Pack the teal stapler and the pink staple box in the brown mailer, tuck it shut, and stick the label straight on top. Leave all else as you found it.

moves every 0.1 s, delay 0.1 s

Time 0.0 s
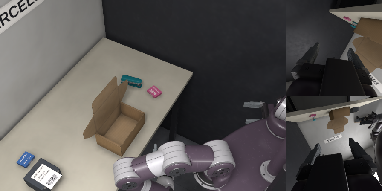C550 R624808477401508512488497401094e699739486 L530806432512507599402518510094e489744368

hold
B502500504
B506501515
B513503531
B519505546
B525506558
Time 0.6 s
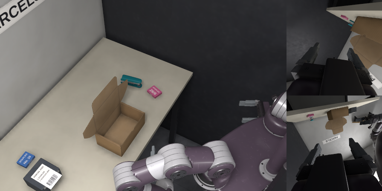C550 R617808480400507506494497400094e693739492 L526806429506507600402517505094e489744364

B528506566
B530507572
B531508575
R500499499 B530508572
B529507568
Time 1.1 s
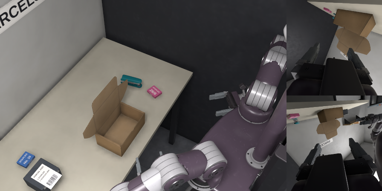C550 R583808489402508481519496402094e656739518 L507806417481507598404518480094e488744345

B524506558
B519504546
B513503532
B507501516
hold
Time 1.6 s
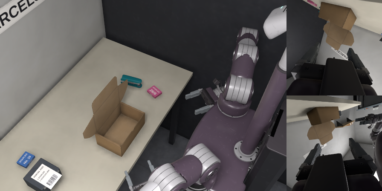C550 R559808489407508464535496407094e622739532 L496806406464507593409518464094e491744330

hold
hold
hold
hold
R497502504516493506500
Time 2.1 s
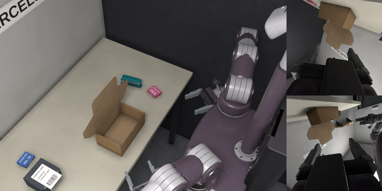C550 R559808489407508464535497407094e621739532 L497806406464507593409518464094e491744330

R495504509533486512500
R493505512540484515500
R493505513540485517500
R493505512539485518500
R494506512539485520500
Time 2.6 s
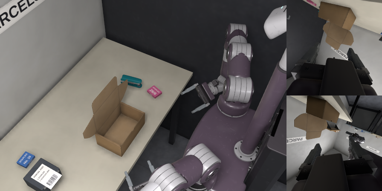C550 R556810495415513449549556433094e609736535 L497806406464507593409518464094e491744330

R493506513539486521500
R493505514538486522500
R493505514537486523500
R493506514537485524500
R493506513536485524500
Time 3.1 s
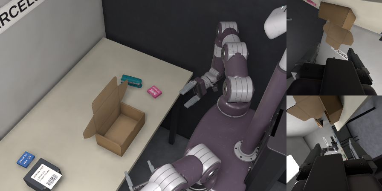C550 R552813502424521438526597501094e598733536 L497806406464507593409518464094e491744330

R493505514536486525500
R493505514536485526500
R493505515536485526500
R493506514534484526500
R493506515534484526500
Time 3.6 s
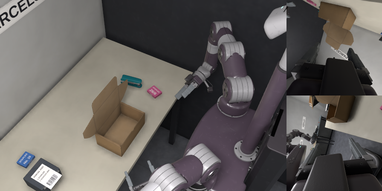C550 R548816509430529434475576560094e591732535 L497806406464507593409518464094e491744330

R493506515534483526500
R492505515534483527497
R492505515534483527500
R492505515533482527500
R493505515533481527500
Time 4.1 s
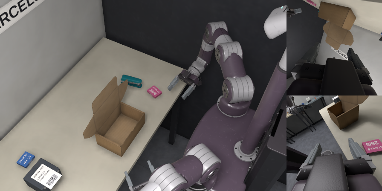C550 R543820517436538433431509572091e585733535 L497806406464507593409518464094e491744330

R493506515532481527500
R493506515532481527500
R492505515532480527500
R492505515532479527500
R492505515531479526500
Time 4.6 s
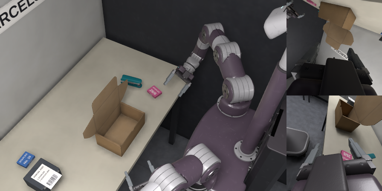C550 R539823526439546435425440528091e582734534 L497806406464507593409518464094e491744330

R492505515531479526500
R492505515531478527500
R492506515531478526500
R492506516531477526500
R492505516531476526500
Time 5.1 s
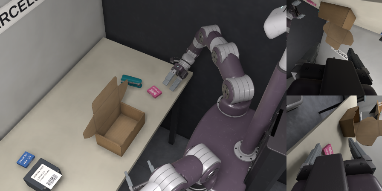C550 R534826534441553439464415461091e579737534 L497806406464507593409518464094e491744330

R492504516531476525500
R493505515530476524500
R492505516530475525500
R492505516530474524500
R492505516531474524500
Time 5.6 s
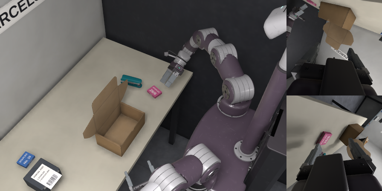C550 R530829543442559444526448418091e576741533 L497806406464507593409518464094e491744330

R492505516531474523500e496504503
R492504515529475521500
R495502509518484513500
R499500503507494505500
hold
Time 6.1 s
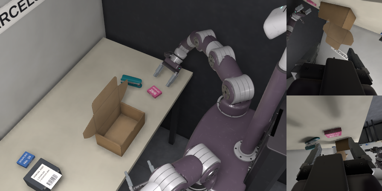C550 R526831549443564449566499425091e574744534 L497806406464507593409518464094e491744330

hold
hold
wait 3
R501498499
hold
hold
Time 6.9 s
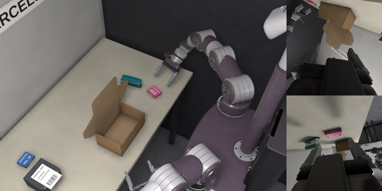C550 R526831549443564449566500425091e574744534 L497806406464507593409518464094e491744330

hold
R492509492
R484519484
R481522481
R483520484
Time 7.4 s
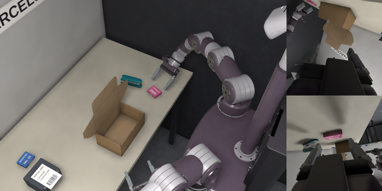C550 R522836545443564449566499425091e572746533 L497806406464507593409518464094e491744330

R487516487500500501500
R491512491501500501487
R493508493
R495505495500500500500
R498503497
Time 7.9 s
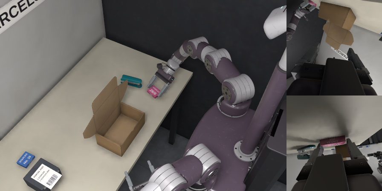C550 R516843540442564449566500425078e567752530 L497806406464507593409518464094e491744330

hold
R501499500500500500484
hold
hold
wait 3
R497482493
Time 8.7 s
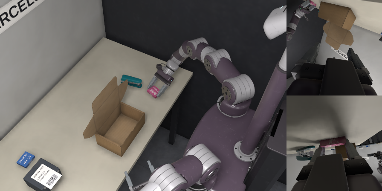C550 R515844540443564449566500425067e567753530 L497806406464507593409518464094e491744330

R491465485500499500500
R482458472500497500500
R475461460500494500500
R471464453500493500500
R470465452499493500500
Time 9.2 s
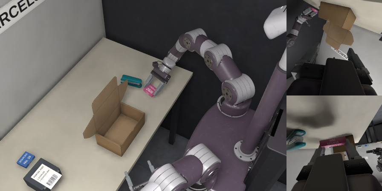C550 R509830529444565448569500427067e560735526 L497806406464507593409518464094e491744330

R470467452499494501500
R470468451499494501500
R469471449499494500500
R468476448499494500500
R468482447499494501500
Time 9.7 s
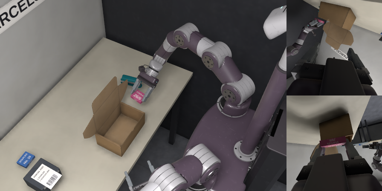C550 R493814504451565442576500435067e547719511 L497806406464507593409518464094e491744330

R467487446500493501500
R467492445500493501500
R468497445500494501500
R469504445499495500500
R470508449499495500500
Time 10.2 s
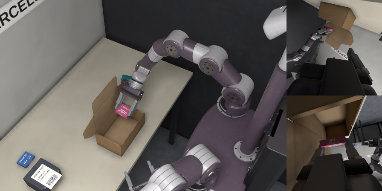C550 R475809476458565437583500444067e535715494 L496806405464507593409518464094e491744330

R475509456500495501500
R482507467500497501500
R491503482
hold
R501499500500499501500
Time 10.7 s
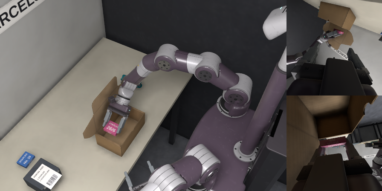C550 R464813456462565434587500450067e527722482 L496806405464507593409518464094e491744330

hold
hold
R502516500
R503534500
R504545500
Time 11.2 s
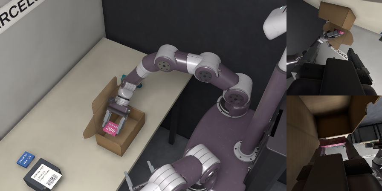C550 R464815456462565434587500451067e527724482 L497806405464507593409518464094e491744330

R503545501
R502540501500501500500
R501533500
R501523500
R502517500
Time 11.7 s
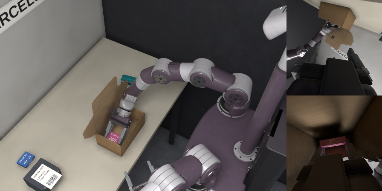C550 R464837456463564433587499451067e524744483 L496806405464507593409518464094e491744329

R502511501
R501507501
R501503501
R501500500500500500513
hold
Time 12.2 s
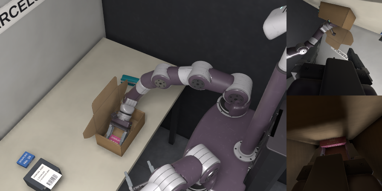C550 R464843456462564433587500450067e524750483 L496806405464507593409518464094e491744329

hold
hold
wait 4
R502500501
hold
hold
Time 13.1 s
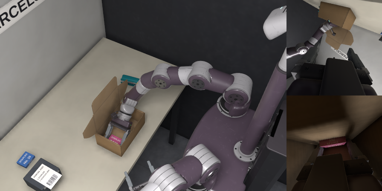C550 R464843456462564434587500450080e524750483 L496806405464507593409518464094e491744330

hold
R501479500
R502458502
R508445507500503500500
R518444514500507498495
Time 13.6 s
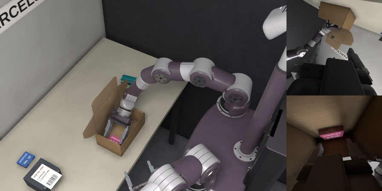C550 R465833457462565434586500450080e525742483 L496806405464507593409518464094e491744330

R531455526501514496500
R541470538502520494497
R544481547502523493500
R539486554502523492496
R531491560502523492500
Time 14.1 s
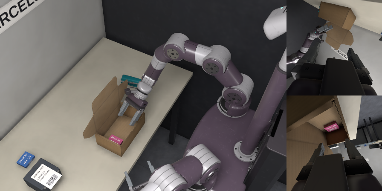C550 R482815475449570450566495425067e537714489 L497806405464507593409518464094e491744330

R525494564502524492496
R519497567503524493500
R515499569503525493496
R511501571503525492500
R509503572503525492497
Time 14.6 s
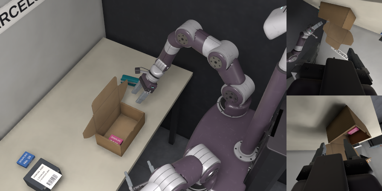C550 R492813509442578477528492404059e549707501 L497806405464507593409518464094e491744330

R505506571504524493500
R500509572504525493500
R494514569504525493500
R489517564504524493500
R485517551503521494500
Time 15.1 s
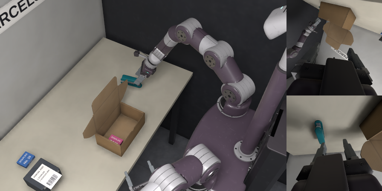C550 R492819545449586504485495401056e550712511 L497806405464507593409518464094e491744330

R485514537503516496500
R490508520503509498500
R496502508
R500498502
hold
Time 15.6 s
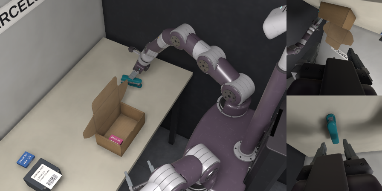C550 R487824558456589515467499406056e545722515 L497806406464507593409518464094e491744329

R500502500
R492515503
R484528506
R480535507
R481535506501500501500
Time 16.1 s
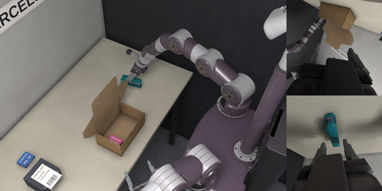C550 R483832559456589515466500406056e543730515 L497806405464507593409518464094e491744329

R486529505
R490521504501500501488
R493514503
R496509502
R498505500
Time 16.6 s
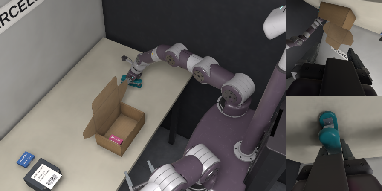C550 R477845561456588516467500406044e541749515 L497806405464507593409518464094e491744329

hold
hold
R500502500500500500480
hold
hold
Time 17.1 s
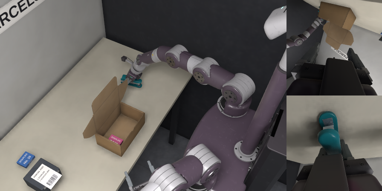C550 R476845561456588516467500406036e541751514 L497806405464507593409518464094e491744330

hold
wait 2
R502489496 L493497506496510514494
R506476491500498500500 L485494511492520528488
R516470482500492500500 L480493513491524536500
R528472471500485500500 L480493513493523538493
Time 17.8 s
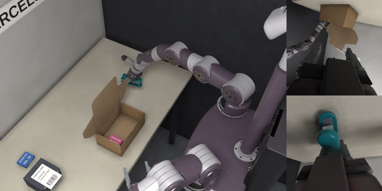C550 R477841560455588516467500406036e540744514 L493806408476506597403498476082e485739337

R535474465499482500500 L480493512495521539500
R537476462499481500500 L479493512497520540493
R536478461499481499500 L477493513499519540500
R534479461499481499500e513465496 L476494513501518540494e496493518
R532480460499481499500 L476494512502518540500e495492526
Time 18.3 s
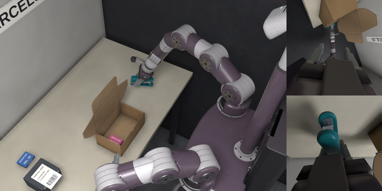C550 R492829543453588503496501400036e547721513 L482803414510510599427433514068e477729356

R527481457499481500500 L476494512503518540493e494492524
R519482452499481500500 L476494512504518539500
R510482449499480500500 L475494512505518540492
R500485448499480500500 L474495512506517540500
R491488448499481500500 L474495512506518539493
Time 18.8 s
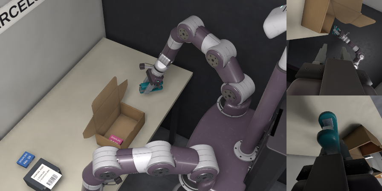C550 R504819521455588487529501404036e551706507 L469800421533520592497402522047e474725369

R484491450499481499500 L473495513506519539500
R479493453499481500500 L473495512507519539494
R474494454500481500500 L472495513508520539500
R471495457500481500500 L473495512507520538500
R468496459500481500500 L472495512507520538500
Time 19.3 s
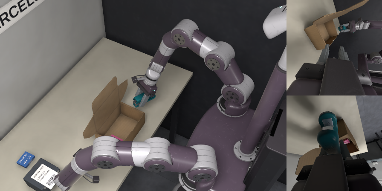C550 R494815496462589473559500419036e543702495 L454798427544536582566424498034e473726378

R468498462499482501500 L472495512507520538500
R468499464499482501500 L471496513507521538500
R470498468500484501500 L472497514507521536500
R475498474500487501500 L477500517505516528500
R482498481500490500500 L485503518503510518500
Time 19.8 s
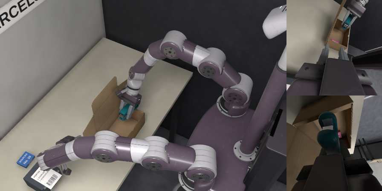C550 R477815477473589462581500442036e532708484 L438796434543557570590483459034e472730385

R491499489500494500500 L493503512501505509500
L499501505
R501498500
hold
hold
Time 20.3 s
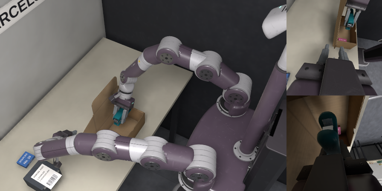C550 R472815471477589460587500450036e529711481 L433798439540562568586499450034e472734389

hold
L502498500
L503498499
hold
hold
hold
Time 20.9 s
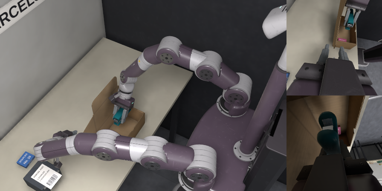C550 R472815471477589460587500450036e529711481 L433798438540562568587499450034e472734389

R503516500
R504534500499500500500
R504545500 L502499501
R503545501500499501500
R502540501
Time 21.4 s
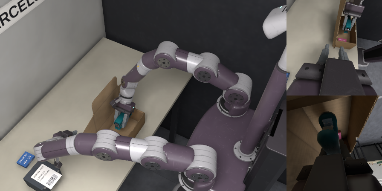C550 R473826471477588459587499450036e526720482 L433798439540562568587499450034e472734389

R502532500500500501500
R502523500
R502516500
R502511501
R501507501
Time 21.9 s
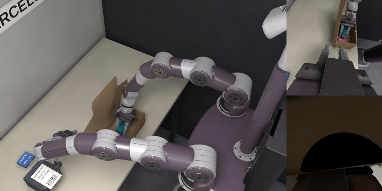C550 R473842471477588459587500451036e524734483 L433798439540562568587499450034e472734389

R501503500
R501501500500500500511
hold
hold
hold
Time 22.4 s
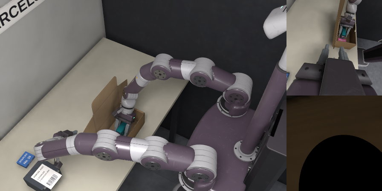C550 R473844471477588459587500451046e524736483 L434797439540562568587499450034e472734389

hold
hold
R501481500
R502461501500501500500
R507447503498504499500
R516447505496510496497
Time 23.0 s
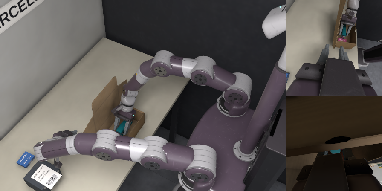C550 R473837471476588459587500450047e525729483 L433798439540562568587499450034e472734389

R527454510491521490500
R535465515486532485500
R540473517483538482500
R542474518482539481497
R542475518481538480500
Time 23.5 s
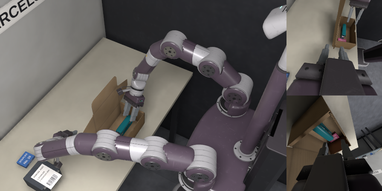C550 R486816477473585455556476421044e535708489 L433798439540562568587499450034e472734389

R542476518481537480500
R540476519481537479500
R539475521481537478497
R535475526480536477500
R529476531480534477500
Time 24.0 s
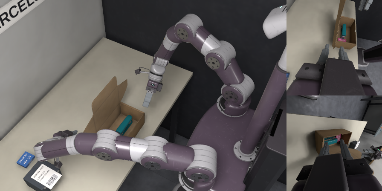C550 R506804488468578447484440422038e549697499 L433798439540562568587499450034e472734389

R516480538480534476500
R500485542479534475496
R484492541479533474500
R473497537479532474500
R467501533479531475500
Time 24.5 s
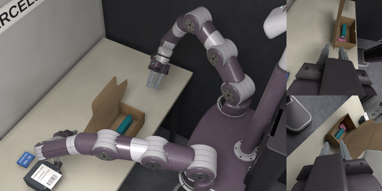C550 R510795507465571439423441476034e557699510 L434797439540562568587499450034e472734389

R463502532479531474500
R462503531479531474500
R462504529479529474500
R466508519484522481500
R473510508490514488500
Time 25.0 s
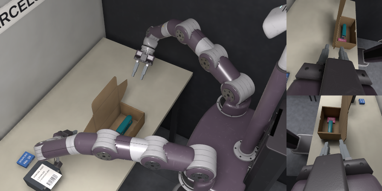C550 R491796524463564432409487538034e550721519 L433798439540562568587499450034e472734389

R484506501495507495500
hold
R500499499
hold
R499500498 L502500500
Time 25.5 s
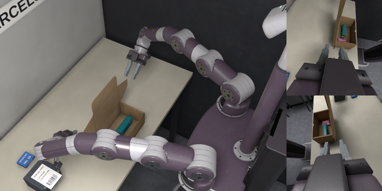C550 R484799527461561431413501550034e547733520 L433797439540562568587499450034e472733389

R493505490501500500500 L507508505
R486510482 L512516510501499500500
R486513479 L512518514
R489513482501500501486 L510514513500499500486
R493511485 L508510511
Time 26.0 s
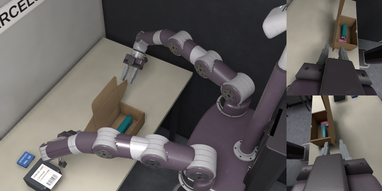C550 R479803521461562432413501550034e544734517 L437803443539561569587499451034e473734391

R496508489500500500500 L507506508
R498503494 L504503505
L502500501
hold
R502499499500500500480 L501498499500500500480
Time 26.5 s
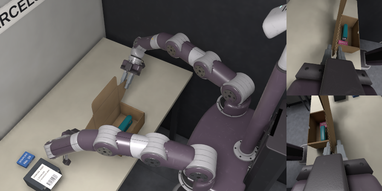C550 R476807517461562432413500550020e541735515 L439807446539561569587499451020e473734393

hold
hold
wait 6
R500499499
hold
hold
